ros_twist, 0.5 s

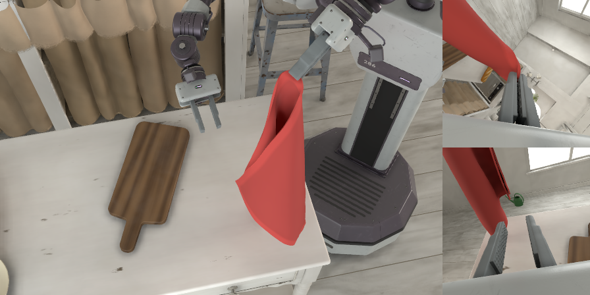R 554 -300 1028, 59 76 -26, 79 -62 0, 32. L 603 -83 1429, 75 -27 -60, 62 -1 78, 2. Camera 1166 153 2175, -43 -30 -85, -55 83 -1

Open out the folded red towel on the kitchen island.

right_twist: {linear: {x: 0.000, y: 0.000, z: 0.000}, angular: {x: 0.00, y: 0.00, z: 0.00}}
right_gripper: {position: 0.032}
left_twist: {linear: {x: 0.000, y: 0.000, z: 0.000}, angular: {x: 0.00, y: 0.00, z: 0.00}}
left_gripper: {position: 0.000}
